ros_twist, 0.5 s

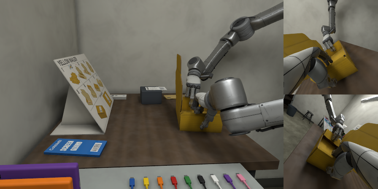R 663 -142 36, 14 23 -96, 10 96 25, 5, tips 16 37 132, 25 56 134, 8 59 134, -11 47 60. L 653 75 47, 14 -38 -91, -16 90 -40, 54, tips 13 -18 133, 26 -88 135, 7 -88 135, -11 -44 69. Base. Camera 773 758 315, 14 -96 -26, -99 -15 1

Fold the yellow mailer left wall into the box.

right_twist: {linear: {x: 0.000, y: 0.000, z: 0.000}, angular: {x: 0.00, y: 0.00, z: 0.00}}
right_gripper: {position: 0.000}
right_thumb: {thumb_x: 0.000, thumb_y: 0.000, thumb_z: 0.000}
right_index: {index_x: 0.000, index_y: 0.000, index_z: 0.000}
right_middle: {middle_x: 0.000, middle_y: 0.000, middle_z: 0.000}
right_ring: {ring_x: 0.000, ring_y: 0.000, ring_z: 0.000}
left_twist: {linear: {x: 0.000, y: 0.000, z: 0.000}, angular: {x: 0.00, y: 0.00, z: 0.00}}
left_gripper: {position: 0.058}
left_thumb: {thumb_x: 0.000, thumb_y: 0.000, thumb_z: 0.000}
left_index: {index_x: 0.000, index_y: 0.007, index_z: -0.001}
left_middle: {middle_x: -0.002, middle_y: 0.004, middle_z: 0.001}
left_ring: {ring_x: 0.000, ring_y: 0.000, ring_z: 0.002}
cmd_vel: {linear: {x: 0.000, y: 0.000}, angular: {z: 0.000}}
